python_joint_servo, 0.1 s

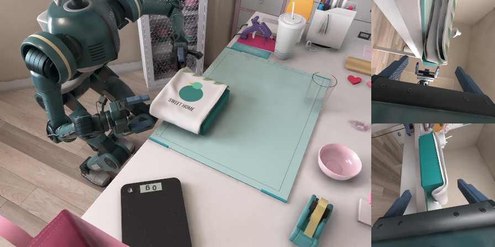R joints -5 8 21 136 79 -69 48, 406 -174 829, 67 74 -2, 1 1 100, 109. L joints 35 65 -55 132 -67 1 -141, 412 71 830, 49 -87 1, -1 0 100, 110. Torso joints 171. Camera 839 -754 1551, -30 60 -74, 89 45 1
right.servo_j([-0.091, 0.136, 0.360, 2.382, 1.386, -1.200, 0.840])
right.gripper.move(0.109)
left.servo_j([0.607, 1.130, -0.966, 2.298, -1.168, 0.017, -2.452])
left.gripper.move(0.110)
torso.move(0.171)

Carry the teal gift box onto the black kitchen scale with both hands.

right.servo_j([-0.072, 0.099, 0.288, 2.393, 1.262, -1.159, 0.877])
left.servo_j([0.952, 1.094, -1.322, 2.255, -1.103, -0.108, -2.454])
